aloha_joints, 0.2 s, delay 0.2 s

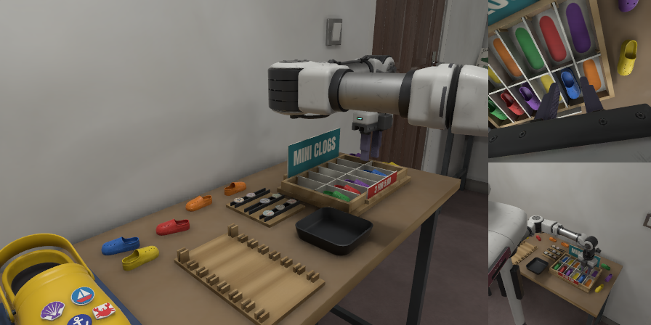R joints 10 89 90 103 -90 -91 -84, 478 -442 77, 0 1 -100, -49 -87 -1, 34. Torso joints 623. Base. Camera 403 514 385, 40 -85 -33, -91 -41 -3
[0.179, 1.558, 1.568, 1.797, -1.566, -1.583, -1.468, 0.31, 0.623, 0.000, 0.000, 0.000]

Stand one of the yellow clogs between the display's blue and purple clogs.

[0.446, 1.566, 1.576, 1.517, -1.563, -1.566, -1.369, 0.31, 0.622, 0.000, 0.000, 0.000]
